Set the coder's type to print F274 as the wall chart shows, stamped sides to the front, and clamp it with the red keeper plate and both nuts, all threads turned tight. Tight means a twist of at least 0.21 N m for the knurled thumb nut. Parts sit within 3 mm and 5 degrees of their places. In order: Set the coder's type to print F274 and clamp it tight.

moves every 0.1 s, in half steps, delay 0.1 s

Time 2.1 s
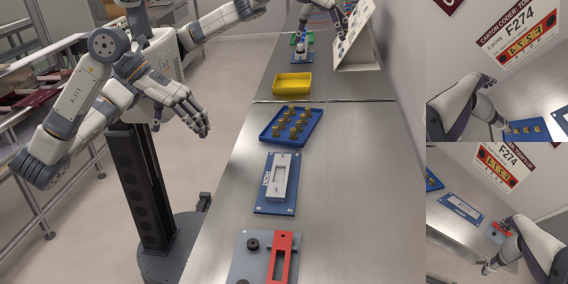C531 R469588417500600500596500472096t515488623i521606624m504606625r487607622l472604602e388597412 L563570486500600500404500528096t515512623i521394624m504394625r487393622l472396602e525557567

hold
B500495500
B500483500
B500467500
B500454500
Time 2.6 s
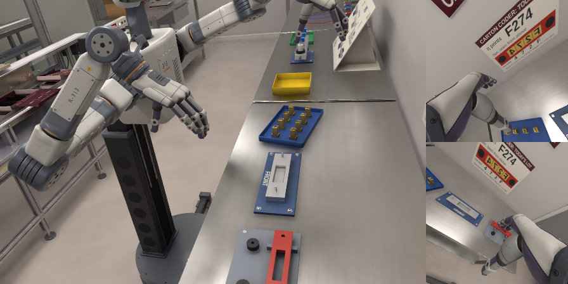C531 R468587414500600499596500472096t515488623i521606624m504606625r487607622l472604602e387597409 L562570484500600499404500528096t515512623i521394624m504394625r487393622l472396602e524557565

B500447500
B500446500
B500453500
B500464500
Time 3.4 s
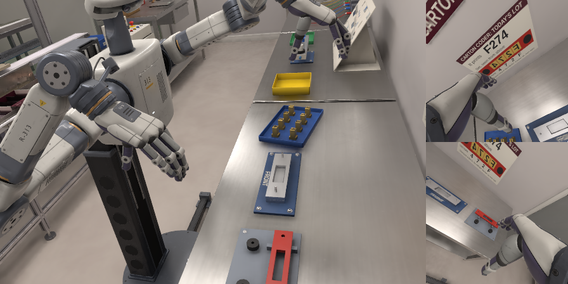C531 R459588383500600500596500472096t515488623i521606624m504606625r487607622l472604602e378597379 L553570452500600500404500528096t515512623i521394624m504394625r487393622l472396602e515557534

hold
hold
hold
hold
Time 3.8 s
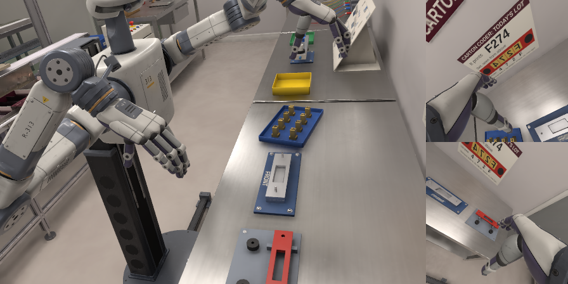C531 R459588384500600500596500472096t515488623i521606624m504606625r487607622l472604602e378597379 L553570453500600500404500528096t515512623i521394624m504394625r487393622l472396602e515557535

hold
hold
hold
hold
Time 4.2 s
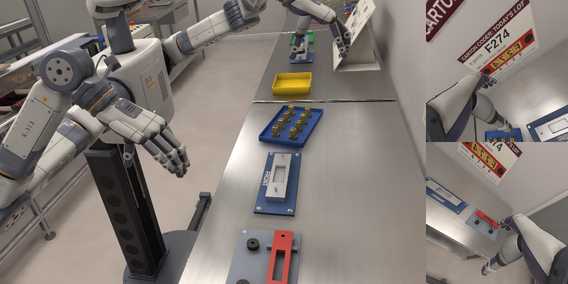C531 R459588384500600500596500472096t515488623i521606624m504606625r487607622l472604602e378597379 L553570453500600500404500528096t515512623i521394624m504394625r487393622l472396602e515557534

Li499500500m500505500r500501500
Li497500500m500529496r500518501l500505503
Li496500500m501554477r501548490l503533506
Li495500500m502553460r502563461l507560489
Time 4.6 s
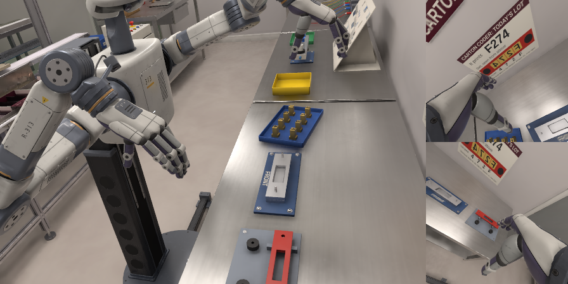C531 R459588384500600500596500472096t515488623i521606624m504606625r487607622l472604602e378597379 L553570453500600500404500528094t515512623i519394624m504412624r488404623l472399604e515557534

Lm502532455r502545449l507558460
Lr501518457l502530454
Lm500501489l501506469
Lm500501496r501500493l501499491
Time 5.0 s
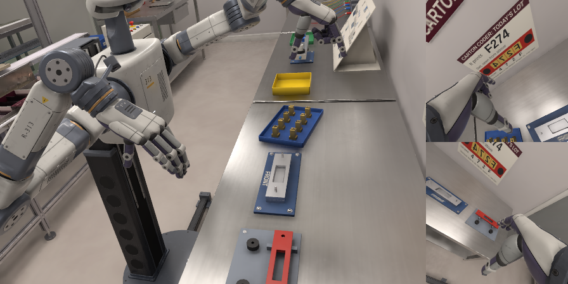C531 R459588384500600500596500472096t515488623i521606624m504606625r487607622l472604602e378597379 L553570453500600500404500528072t515512623i515395624m506456576r489460570l478462566e515557534

Ll501500498
Ll501500498
Lr500500499
Ri501500500r500489501l500498501
Ri502500500m501500500r500458494l502476507 Ll500500499
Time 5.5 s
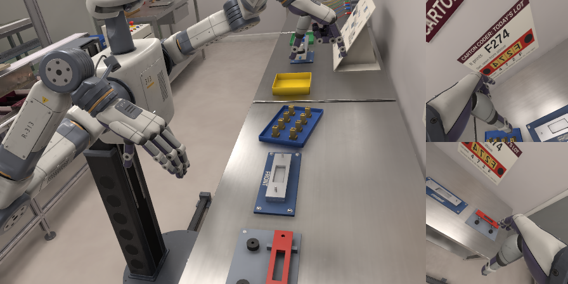C531 R459588384500600500596500472096t515488623i521606624m504606625r487606622l472604602e378597379 L553570453500600500404500528072t515512623i515395624m506457574r490460566l479461560e515557534

Rm502500500r502436467l506446496
Ri502500500m502500500r503448447l507438468
Rr502476456l504462454
Rl501488464
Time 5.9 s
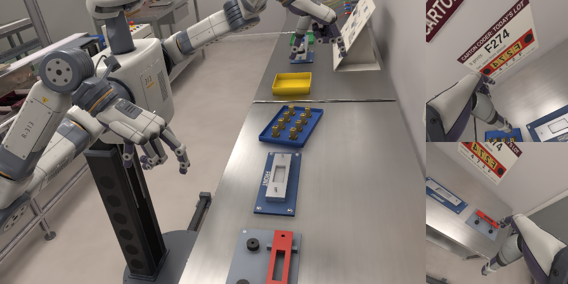C531 R459588384500600500596500472096t515488623i524605624m506606625r490539575l478538577e378597379 L553570453500600500404500528072t515512623i515395624m506457574r490460566l479461560e515557534

Rl500500484
Rr500501495l501500494
hold
Rr500500498 L497506505t500491502i500515502
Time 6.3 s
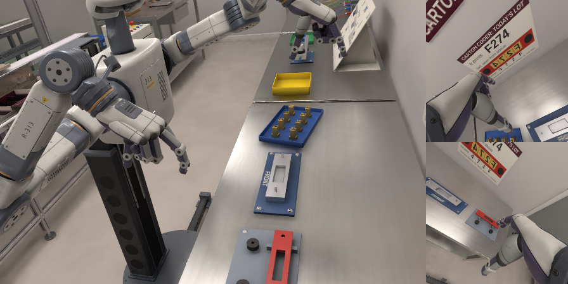C531 R459588384500600500596500472096t515488623i524605624m506606625r490540567l479539560e378597379 L553570453500600500404500528072t515512623i515395624m506457574r490460566l479461560e515557534

Rr500500499 L492520518500502500500t500488502i500517502
L487538533500504500500t500488501i500515501
L482556549500508500500t500489500i500511500
L475570559500510500500t500491500i500511500
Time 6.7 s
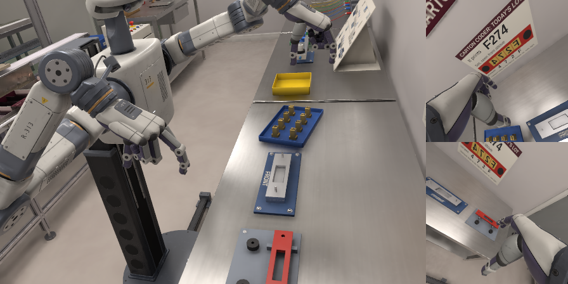C531 R459588384500600500596500472096t515488623i524605624m506606625r490540566l479539560e378597379 L551575458500600500405500530050t515500625i515412626m506457574r490460566l479461560e519560540

L472576565501510501500t500490500i500511500
L471578566501508501500t500490500i500511500e525552582
L469576565500508503500t500491500i500505500e518550583
L469576565500510503500t500491500i500504500e511546581
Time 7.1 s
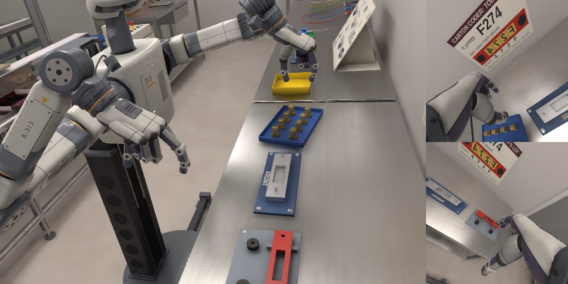C531 R459588384500600500596500472096t515488623i524605624m506606625r490540566l479539560e378597379 L545592472501600500407501536032t515488625i515425626m506457574r490460566l479461560e526571557

L471578566501510501500t500501499i500503499e505548578
L472578565501510501500t500489498i501515497m500499499r500500498l500500499
L471578563501510501500t500498500i500502500m500499500r499500500l500499500
L471576563501510501500t500485498i501511498m500500499r500500499l500500499
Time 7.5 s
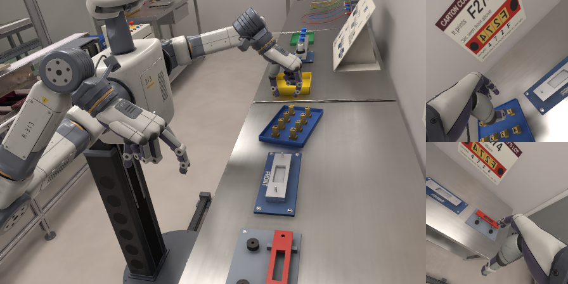C531 R459588384500600500596500472096t515488623i524605624m506606625r490540566l479539560e378597379 L539608486500600500410500543020t515480624i516434624m506457573r490460565l479461559e527582574

L472578562501512501500t500500501i499492501m500500501r500500501l500500501
L477578555500510500500
L482580543500506500500t500505501
L487572528e485534540
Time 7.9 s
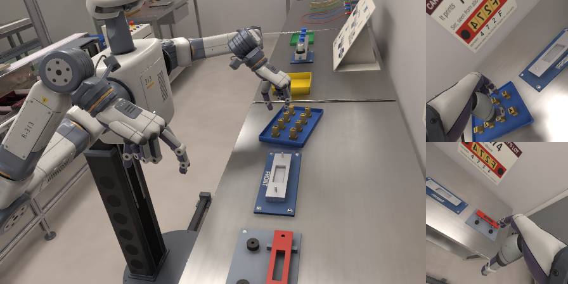C531 R459588384500600500596500472096t515488623i524605624m506606625r490540566l479539560e378597379 L533627499500600500413500550020t515478625i515428625m506456574r490460566l478461560e523595593

L494558514
L497540505
L500518500
L500506500
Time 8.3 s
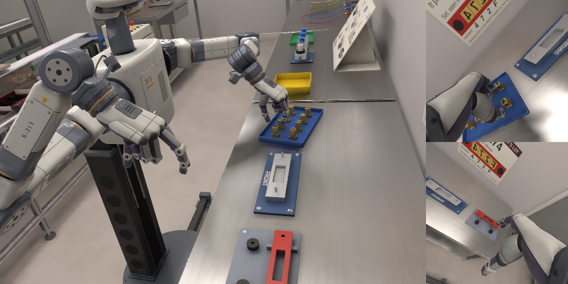C531 R459588384500600500596500472096t515488623i524605624m506606625r490540566l479539560e379597379 L532636501500600500413500550021t515478625i515428625m506456574r490460566l478461560e522599596

hold
hold
L499512499t500494500i500504500
L499526499
L499530499t500494500i500504500
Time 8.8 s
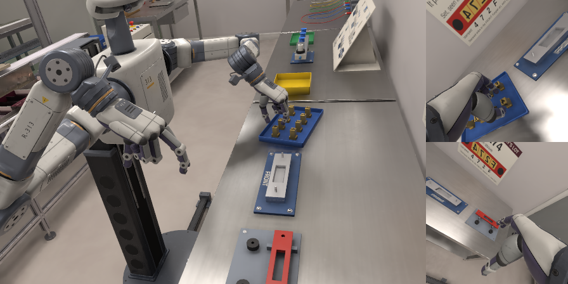C531 R459588384500600500596500472096t515488623i524605624m506606625r490540566l479539560e379597379 L532637501500600500413500550020t515477625i515428625m506456574r490460566l478461560e522600596

L499526499t500495500i500504500
L499516499500502500500t500496500i500504500
Lt500496500i500504500
Lt500496500i500504500
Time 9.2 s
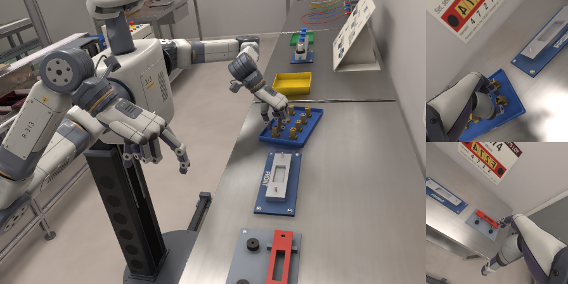C531 R459588384500600500596500472096t515488623i524605624m506606625r490540566l479539560e379597379 L532643501500600500414500550010t515470625i515433625m506456574r490460566l478461560e521603596

Lt499495500i500504500
Lt499495500i500505500
Lt500495500i501505500
L500496500t500498499i500502499
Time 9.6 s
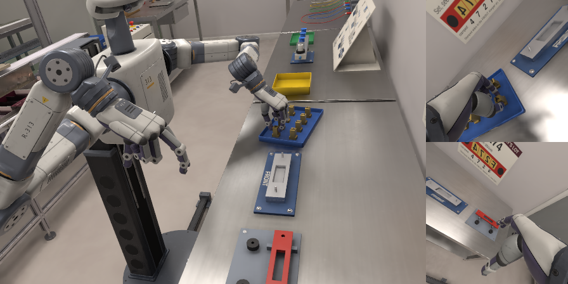C531 R459588384500600500596500472096t515488623i524605624m506606625r490540566l479539560e379597379 L532643501500600500414500551004t515466625i515437626m506456574r490460566l478461560e521603596

L500478500t501493497i501506498m500500499r500500499l501500498
L501454499t501488495i501511496m500500497r500500497l501500497
L500432492t502486495i502512496e509460484
L498424480500498500500t501488496m500500497r500500497l501500497e515454468
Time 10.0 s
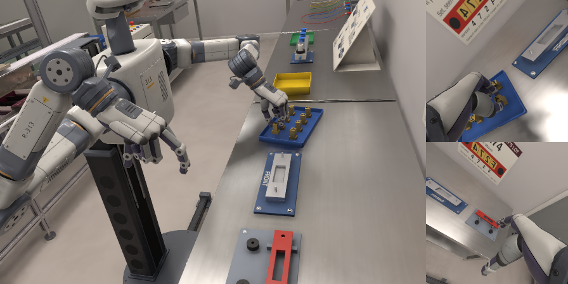C531 R459588384500600500596500472096t515488623i524605624m506606625r490540566l479539560e379597379 L532638501500600500414500551002t515465624i515438625m506456573r490460565l479461559e522601596

L495444446500492500500i502512496m500500497r500500497e525466435
L492472413500488500500m500500497l501500497e529480394
L491492393501486499500m500500497r500500497e524486374
L491498388501484499500
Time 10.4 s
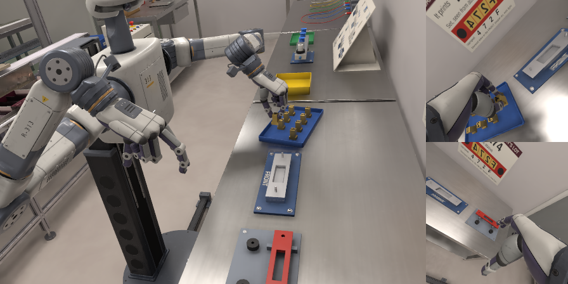C531 R459588384500600500596500472096t515488623i524605624m506606625r490540566l479539560e378597379 L531627490500600500411500546002t515464624i516438625m506456569r490460561l479461555e526594582

L490498389500484500500m500500497r500499497l500500498
L488498393500486500500
L489500395499486499500
L491504396499486499500m500500497r499499498l500499499e478492391
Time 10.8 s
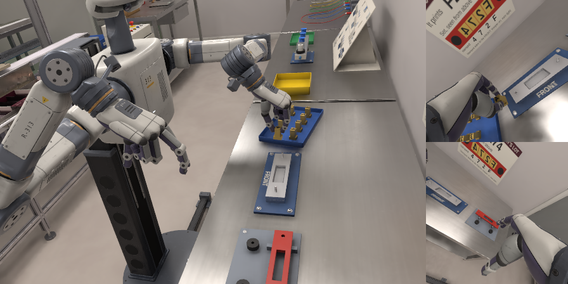C531 R459588384500600500596500472096t515488623i524605624m506606625r490540566l479539560e378597379 L528626464500600501406499535002t515464624i516438625m507456566r491459558l479461553e526592548

L492518416499490499500e478494415
L495530443499492499500e482506444
L497540473m500499499r500498499l500499499
L500540492
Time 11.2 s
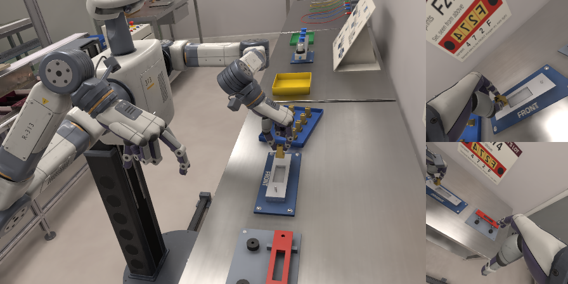C531 R459588384500600500596500472096t515488623i524605624m506606625r490540566l479539560e379597379 L527631448500600501404500527002t515464624i516438625m507456563r490459557l479460552e522593535

L501528501
hold
hold
hold
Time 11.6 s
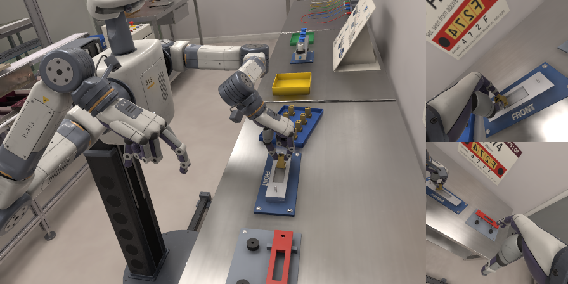C531 R459588384500600500596500472096t515488623i524605624m506606625r490540566l479539560e379597379 L527636448500600501404500527003t515464624i516438625m507455563r490457556l478459551e522595535

L497500500502500496500
L497500500503498495500e498480491
L494500500503496495500e498472491
L494502500503496495500
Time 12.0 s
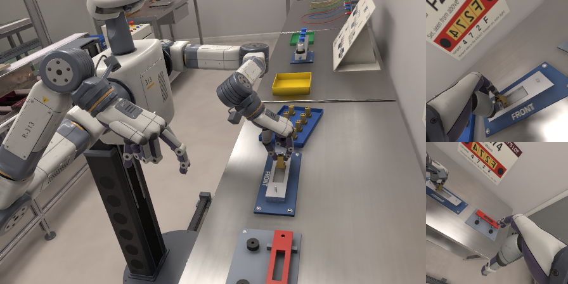C531 R459588384500600500596500472096t515488623i524605624m506606625r490540566l479539560e378597379 L527636447503600502404502527003t515464624i516438625m507455563r490457556l478459551e522592534

L496508498503498495500
L499512499e498500494
L500516500e500498500
L500514500e500502500
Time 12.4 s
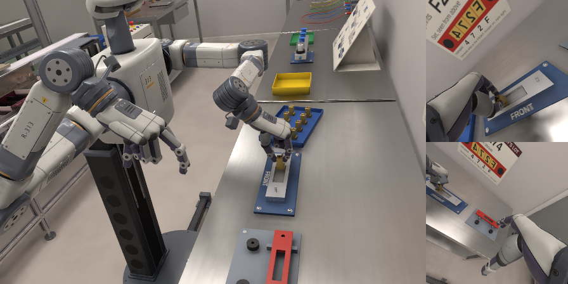C531 R459588384500600500596500472096t515488623i524605624m506606625r490540566l479539560e378597379 L526637447506600503403505525003t515464624i516438625m507455563r490457556l478459551e521591533

L500508500
hold
hold
Lt501491497i501509497l500499500
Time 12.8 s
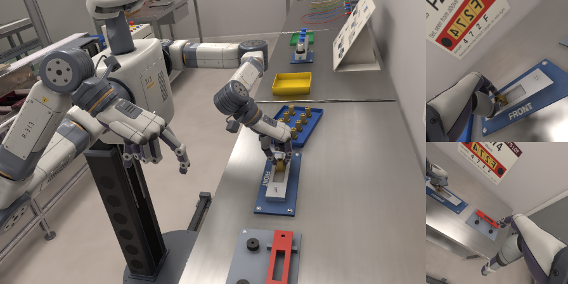C531 R459588384500600500596500472096t515488623i524605624m506606625r490540566l479539560e378597379 L526639447506600503403505525003t515464624i516438625m507455563r490457556l478459551e521592533

Lt500497499i500503499l500499500
Lt500501500i500499500l500501500
Lt500503500i500497500l500501500
Lt500505500i500495500
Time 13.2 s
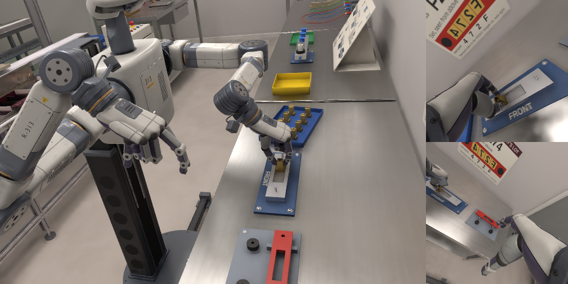C531 R459588384500600500596500472096t515488623i524605624m506606625r490540566l479539560e378597379 L526639447506600503403505525005t515466624i515437625m507455563r490457556l478459551e521592533

Lt500514500i500489500m500501505r500502504l501501503
Lt500512500i500492500m500501504r500501504
Lt500508500i500496500m500500506r500502507l501501506
Lm500500506r500500504
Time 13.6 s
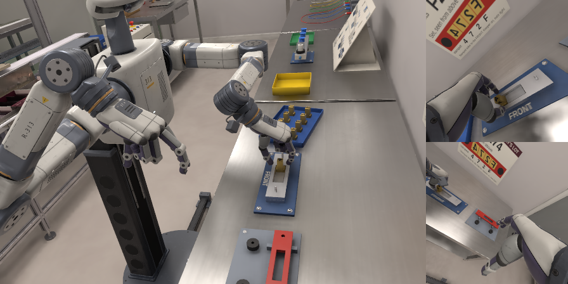C531 R459588384500600500596500472096t515488623i524605624m506606625r490540566l479539560e378597379 L526639447506600503403505525022t515478624i515427625m507456567r490459560l479460555e521592533

Lm500500506r500500503l500501503
Lm500501505r500500502l500500502
Lr500500502
L500498500l501500502
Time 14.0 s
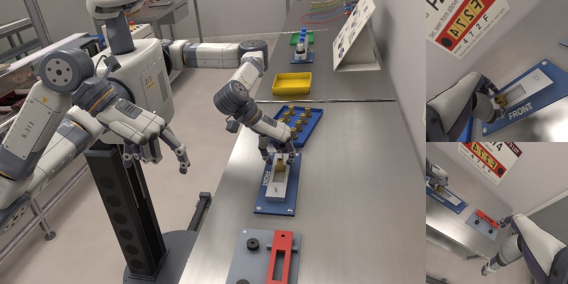C531 R459588384500600500596500472096t515488623i524605624m506606625r490540566l479539560e378597379 L526639447506600503403505525022t515479624i515428625m507457574r490459564l478461558e521592533

L500480500r500500502
L501460504r500501501
L511452525500502500500r500501501
L524456548499504501500
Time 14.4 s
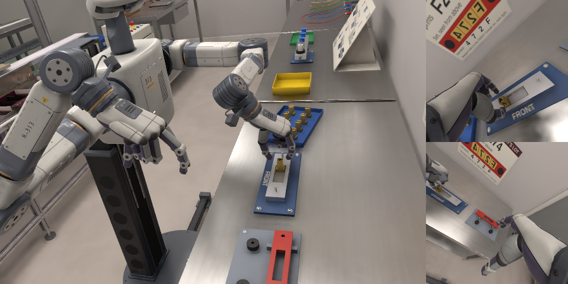C531 R459588384500600500596500472096t515488623i524605624m506606625r490540566l479539560e378597379 L526634448506600503403505526021t515479624i515428625m507457574r490459566l479461560e522590533

L535474573499508501500
L542496589500510503500e525496603
L545506596500510503500
L544504595500512503500
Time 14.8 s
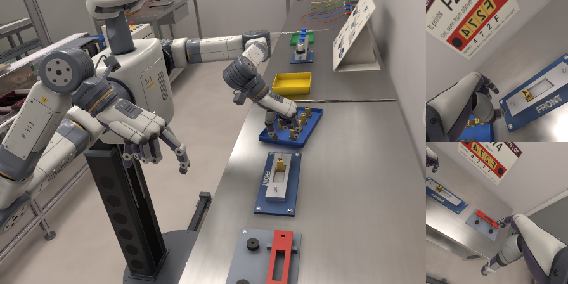C531 R459588384500600500596500472096t515488623i524605624m506606625r490540566l479539560e378597379 L535630467505600502405504532021t515479624i515428625m507457574r490460566l479461560e527588556

L543504593500512503500
L545504596498510504500
L545506596498510504500e488502613
L544506595500510503500
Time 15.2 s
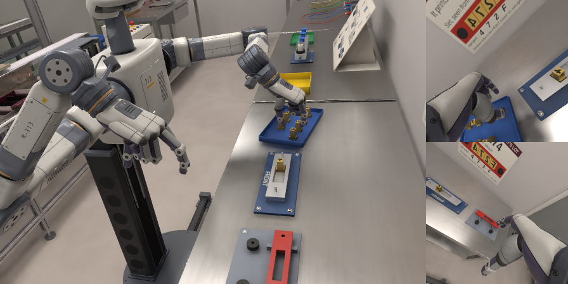C531 R459588384500600500596500472096t515488623i524605624m506606625r490540566l479539560e378597379 L543631484503600501408502539021t515479624i515428625m507457574r490460566l479461560e527590574

L545504596500510503500
L544504595500512503500
L543508590500512503500
L538514582500510503500e463506579
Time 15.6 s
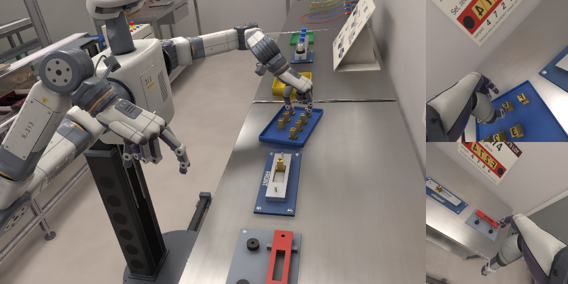C531 R459588384500600500596500472096t515488623i524605624m506606625r490540566l479539560e379597379 L553632505501600501412500547021t515479624i515428625m507457574r490460566l479461560e522591597

L528520558499506501500e471504555
L516524534
L506518513
L503506503
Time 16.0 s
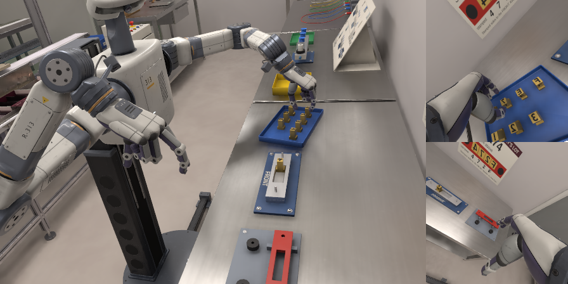C531 R459588384500600500596500472096t515488623i524605624m506606625r490540566l479539560e379598379 L558636516500600500413500550021t515479624i515428625m507457574r490460566l479461560e516593609

hold
hold
L499512499t501496500i500504500
L497524497500502500500
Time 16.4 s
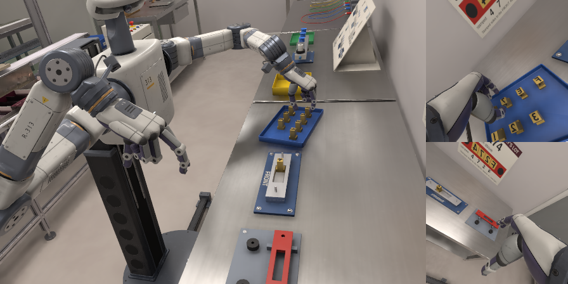C531 R459588384500600500596500472096t515488623i524605624m506606625r490540566l479539560e379597379 L558637516500600500413500550020t515478624i515428625m507457574r490460566l479461560e516593609

L497528497t500496500i499504500
L499524499t500497500i500504500
L499514499t500497500i500504500
L500506500t500497500i500505500
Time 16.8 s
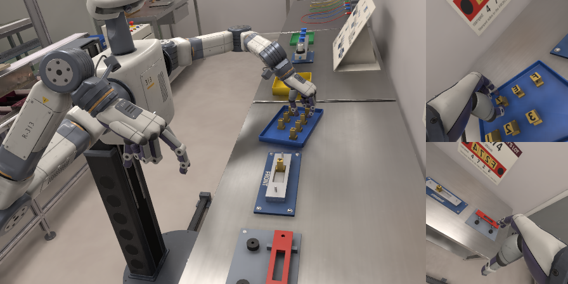C531 R459588384500600500596500472096t515488623i524605624m506606625r490540566l479539560e379598379 L558642516500600500414500551013t515474624i515434625m507457574r490460566l479461560e516596609

Lt500497500i500505500
Lt499497500i500505500
Lt500497500i501505500
Lt500502500i501505500
